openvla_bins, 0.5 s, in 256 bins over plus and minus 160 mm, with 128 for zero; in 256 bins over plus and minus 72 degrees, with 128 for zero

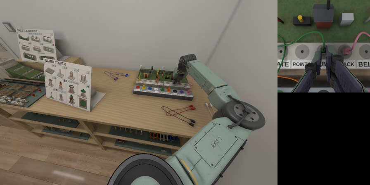R 303 -96 771, 7 37 93, 99 12 -12, 8. Base. Camera 532, 0 -73 -68

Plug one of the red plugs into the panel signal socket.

127 121 116 128 128 128 38 128 128 128
